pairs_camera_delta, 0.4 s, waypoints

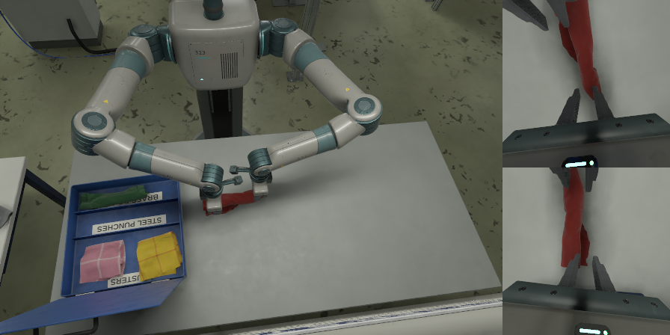R -130 147 1147, -3 45 89, 12 89 -45, 31. L 19 99 1178, -4 45 89, -12 -89 44, 31. Base. Camera 2045, 4 -45 -89

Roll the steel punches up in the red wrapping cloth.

R: position x=+0 y=+4 z=+3 | L: position x=-4 y=+3 z=+1 rotation rx=+0.0 ry=-1.2 rz=+0.1 grip=-5 | base forward=+0 left=+0 turn_left=+0.0
